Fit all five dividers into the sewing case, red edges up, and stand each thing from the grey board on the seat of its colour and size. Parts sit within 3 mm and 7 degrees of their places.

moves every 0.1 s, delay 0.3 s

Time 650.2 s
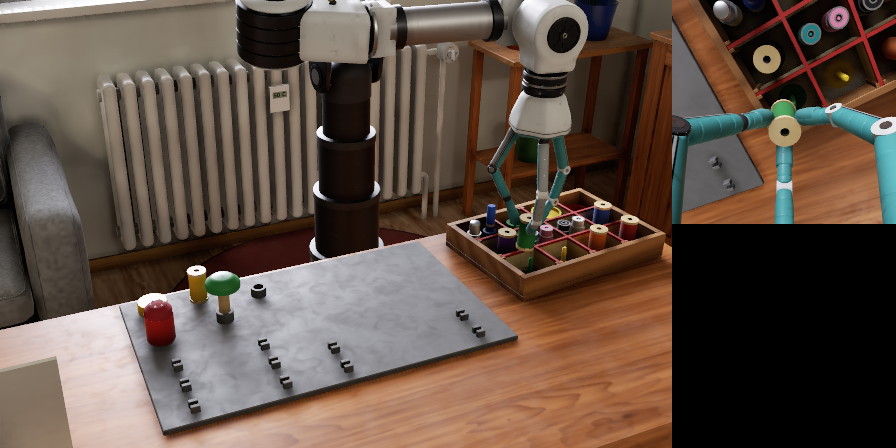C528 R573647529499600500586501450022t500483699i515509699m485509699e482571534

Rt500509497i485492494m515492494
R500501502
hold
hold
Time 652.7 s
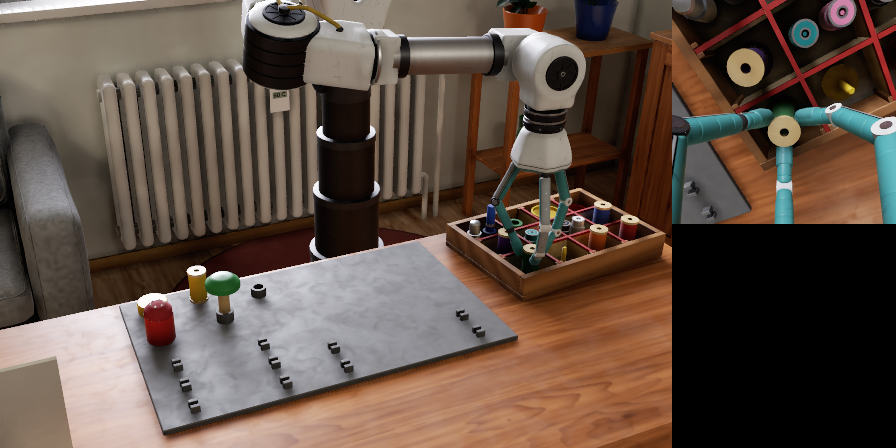C528 R575660530501600499586498450022t500483699i515509699m485509699e484579536

Rt500506498i491496497m509496497
Rt500500499i500499500m501500500
Rt500499500i501500500m499500500
Rt500498500i501501500m499501500
Rt500498500i501501500m498501500
Rt500497500i502501500m498501500
Rt500497500i503502500m497502500
Rt500497500i503502500m497501500
Rt500498501
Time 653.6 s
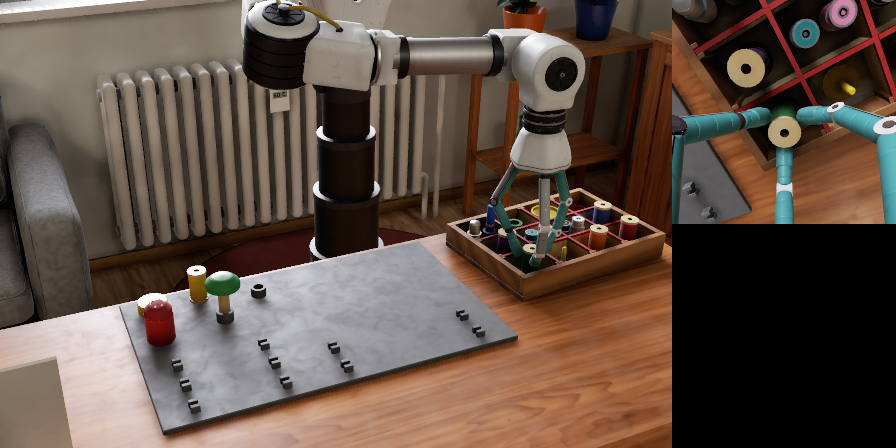C528 R575661530501600499586498450028t500480699i517510699m482511699e484579536

Rt500498501i502501500
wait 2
R500491502e495494498
R499481501m499500500e493489496
R492470500e486485494
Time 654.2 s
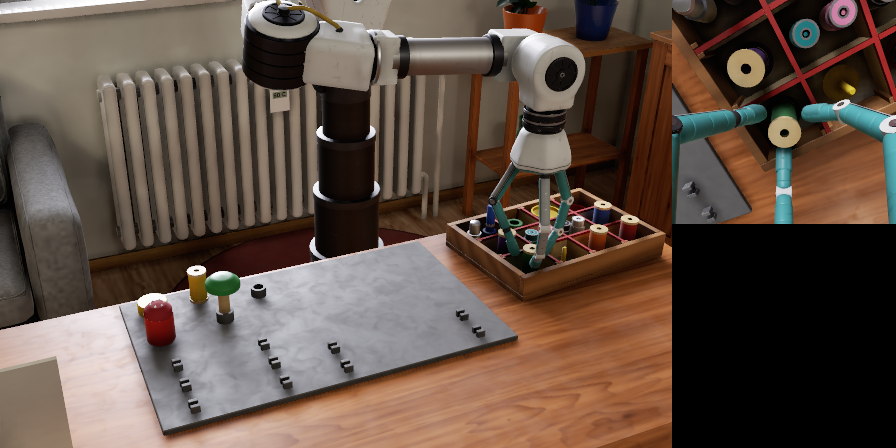C528 R575661530501600499586498450036t500476700i521513699m479512699e484579536

R481466500e475484492
R463471498e458485491
R446482496
R436492495
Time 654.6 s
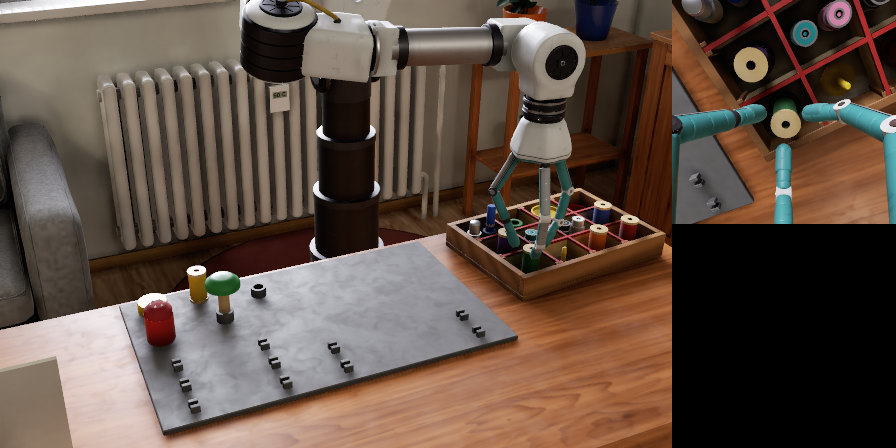C528 R575657530502600498586498450036t500475700i522513699m479512699e483575535

R433497494
R433499494
R433500494
R433500495
